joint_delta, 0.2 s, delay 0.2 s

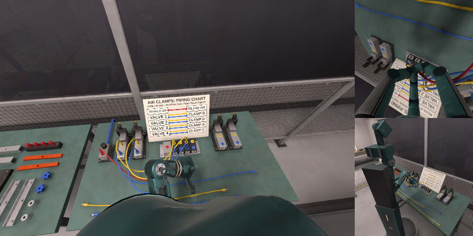R joints 21 -11 130 -62 -104 -83, 277 -235 188, 20 -47 -86, 70 68 -21, 0, tips 0 0 151, 10 6 152, -10 6 152. Torso joints 830. Base. Head -34 51. Camera 93 -43 869, 52 -35 -78, -56 -83 0

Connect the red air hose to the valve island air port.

R576558539774454654528t500522483i469482475m530483476 B500500500
